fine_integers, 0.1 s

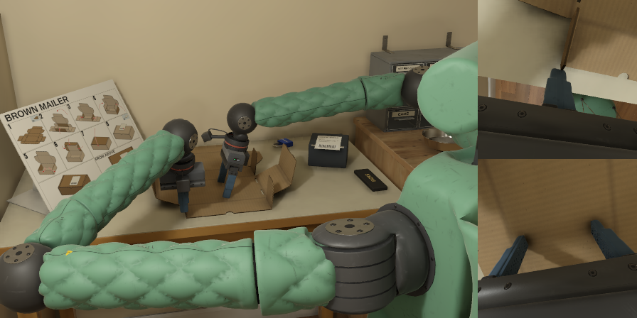R 797 165 17, 7 27 -96, 97 -25 0, 94. L 681 327 42, 17 -5 -98, -26 -97 1, 0. Camera -534 713 698, 84 -38 -38, -42 -91 -2
79742,16469,1688,-23367,-18020,-3330,9449,68135,32688,4163,30743,-4028,2670,0

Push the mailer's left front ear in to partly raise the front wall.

79749,16574,325,-23398,-17999,-3355,9463,68151,32685,4109,30752,-4031,2682,149
